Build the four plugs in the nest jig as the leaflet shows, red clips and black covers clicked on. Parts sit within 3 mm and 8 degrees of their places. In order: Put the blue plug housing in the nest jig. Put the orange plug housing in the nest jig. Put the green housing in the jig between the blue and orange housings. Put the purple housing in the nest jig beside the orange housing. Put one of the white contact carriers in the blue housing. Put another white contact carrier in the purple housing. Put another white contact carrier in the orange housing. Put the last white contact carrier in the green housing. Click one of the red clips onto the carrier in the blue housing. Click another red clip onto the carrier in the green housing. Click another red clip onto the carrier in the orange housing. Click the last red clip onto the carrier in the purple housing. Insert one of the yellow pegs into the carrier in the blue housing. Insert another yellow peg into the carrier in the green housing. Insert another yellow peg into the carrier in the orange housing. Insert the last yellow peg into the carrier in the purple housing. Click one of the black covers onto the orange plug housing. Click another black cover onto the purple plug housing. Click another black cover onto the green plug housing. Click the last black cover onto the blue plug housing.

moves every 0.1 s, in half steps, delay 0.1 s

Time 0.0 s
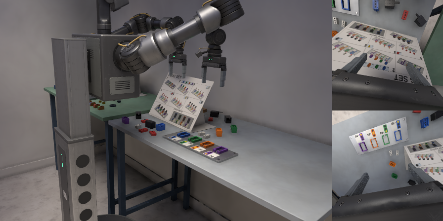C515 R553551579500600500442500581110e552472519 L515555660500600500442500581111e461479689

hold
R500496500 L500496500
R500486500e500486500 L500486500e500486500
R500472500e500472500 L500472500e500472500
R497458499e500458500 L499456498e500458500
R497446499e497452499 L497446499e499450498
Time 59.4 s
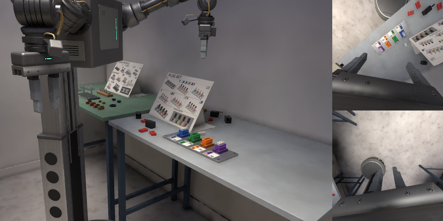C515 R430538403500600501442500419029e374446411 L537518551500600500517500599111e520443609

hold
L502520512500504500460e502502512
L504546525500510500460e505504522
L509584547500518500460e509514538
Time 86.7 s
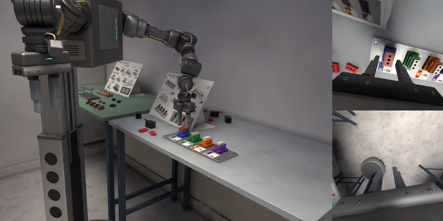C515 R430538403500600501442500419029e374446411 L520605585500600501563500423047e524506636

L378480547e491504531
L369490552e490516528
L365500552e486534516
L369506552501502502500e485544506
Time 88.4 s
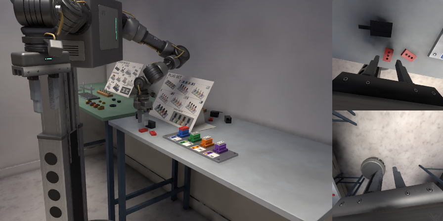C515 R430538403500600501442500419029e374446411 L469610605500600500563500422047e515525643

L503532501
L504542503
L501542502
L501534502
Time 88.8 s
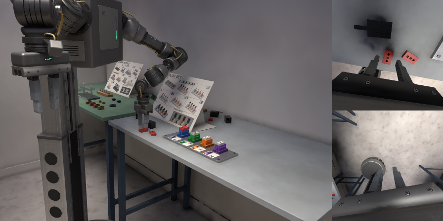C515 R430538403500600501442500419029e374446411 L469615605499600500562500422047e512527648

L500522500499502498460
L500510500499500498460
L500504500500500500460
L500500500500500500462
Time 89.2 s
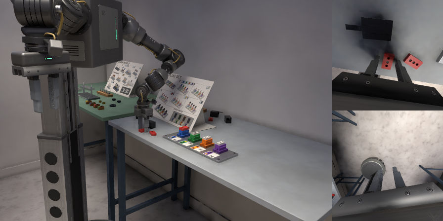C515 R430538403500600501442500419029e374446411 L470620605500600500562500421031e509530651

hold
hold
L500496500
L504480498
L514458493
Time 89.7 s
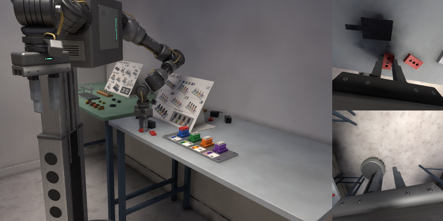C515 R430538403500600501442500419029e374446411 L470620605500600500562500421026e509530651

L547444473
L584440454e554426456
L613448439e553418459
L625458433e544422464
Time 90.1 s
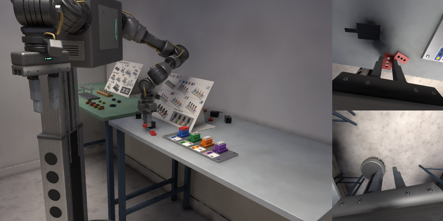C515 R430538403500600501442500419029e374446411 L477611601500600499562499421026e516522646

L628468429
L630472426
L629476427
L627482428499498498500
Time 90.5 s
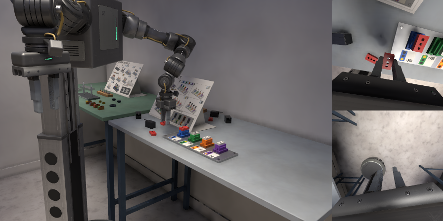C515 R430538403500600501442500419029e374446411 L502604587500600500562500421026e523509638

L618492432
L606500439
L584508450e507492444
L566514462
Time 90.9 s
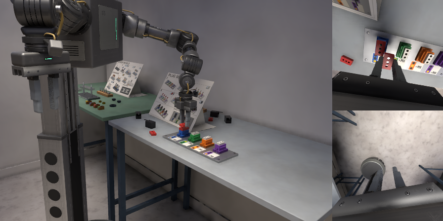C515 R430538403500600501442500419029e374446411 L524602574500600500562500422026e525505628

L542518476
L525518487
L510512497
L504508498
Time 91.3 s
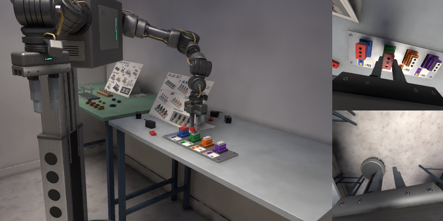C515 R430538403500600501442500419029e374446411 L534605568500600500562500422026e526505620

hold
hold
hold
L501502502501500502500
L503504505
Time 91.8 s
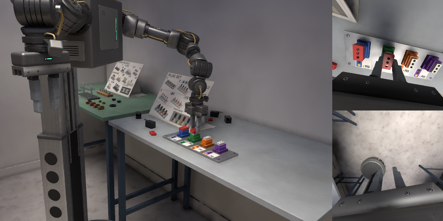C515 R430538403500600501442500419029e374446411 L534606568500600500562499422026e526506620

L502508504
L501510502
L500512500
L501512502
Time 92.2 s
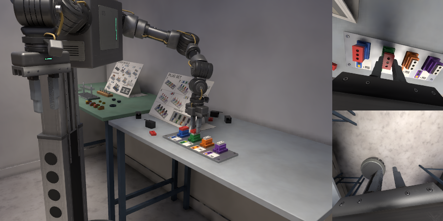C515 R430538403500600501442500419029e374446411 L535607568499600500562500422026e525507619

L501510502
L500508500
hold
hold
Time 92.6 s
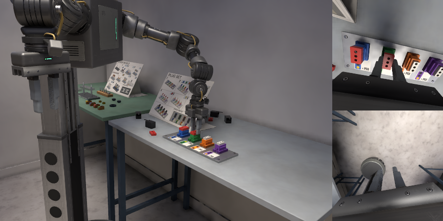C515 R430538403500600501442500419029e374446411 L535609568500600500562500422026e525508619

hold
L498510501
L498514501
L499518503
hold
L501512502
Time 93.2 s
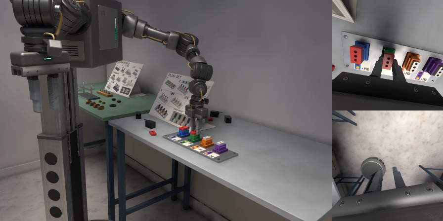C515 R429538403500600501442501419029e374446411 L535609568500600500562500422026e525508619

L501506502
L501498502
L501494502
L501496502
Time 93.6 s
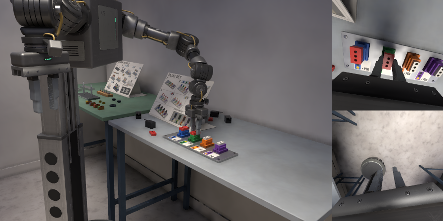C515 R430538403500600501442500419029e374446411 L535609568500600500562500422026e525508619

L500502500
hold
hold
hold
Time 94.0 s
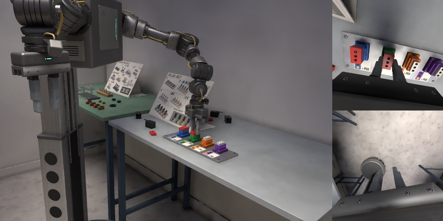C515 R430538403500600501442500419029e374446411 L535609568500600500562500422026e525508619

L501502502500500500513
hold
hold
hold
